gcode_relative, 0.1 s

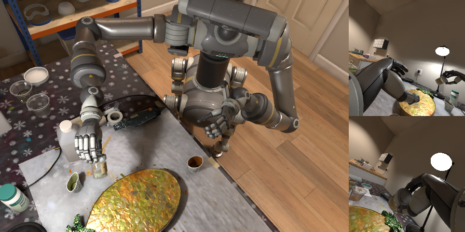R 816 -339 211, 69 33 -65, 68 1 73, 38, tips 10 14 104, 17 65 105, 2 64 105, -11 58 102, -23 60 92. L 636 -42 202, 48 -83 -28, -81 -30 -50, 61, tips 13 -2 104, 18 -76 105, 3 -76 105, -10 -77 102, -23 -77 91. Camera 1160 -111 911, -61 -4 -79, -15 99 7

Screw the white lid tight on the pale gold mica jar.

T1 G91 G1 X10.9 Y-17.6 Z-5.6 A0.9 B2.1 C-6.3 S23.1
T2 G91 G1 X0.0 Y-0.1 Z0.0 A0.0 B0.0 C0.0 S61.7
